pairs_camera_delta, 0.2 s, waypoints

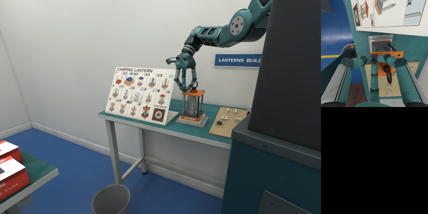R 120 -100 784, 3 93 36, 87 -20 45, 16, tips 0 -17 153, 15 8 152, -14 8 152. Base. Camera 370, -2 -94 -35

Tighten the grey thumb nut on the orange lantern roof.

position x=-1 y=+7 z=+1 rotation rx=+0.6 ry=+25.3 rz=+9.5 grip=+1 index index_x=+0 index_y=+0 index_z=+0 middle middle_x=-1 middle_y=+0 middle_z=+1 | base forward=+0 left=+0 turn_left=+0.0
